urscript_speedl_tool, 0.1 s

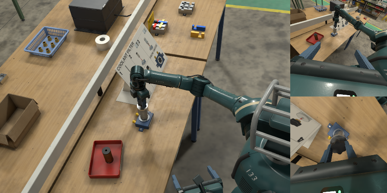R -134 1230 1047, 0 100 0, 53 0 -85, 39. L 64 955 492, -23 44 87, 97 3 24, 110. Base. Camera 1390, -7 75 66, 100 9 0

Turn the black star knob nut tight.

speedl(in_tool([0.000, 0.000, 0.000, 0.00, 0.00, 0.00]), a=5) # right
rq_move(139) # right
speedl(in_tool([0.000, 0.000, 0.000, 0.00, 0.00, 0.00]), a=5) # left
rq_move(0) # left
set_base([0.000, 0.000, 0.00])
